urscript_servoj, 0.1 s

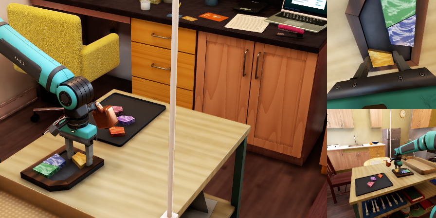R joints -14 -5 116 0 69 -91, 567 130 855, 0 0 -100, -96 -27 0, 63. Camera 1722 -615 1741, -64 61 -46, 68 73 2
servoj([-0.2519, -0.0879, 2.0288, -0.0015, 1.1961, -1.5952])
rq_move(108)

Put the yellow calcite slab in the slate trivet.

servoj([-0.2521, -0.0870, 2.0271, -0.0025, 1.1999, -1.5943])
rq_move(85)
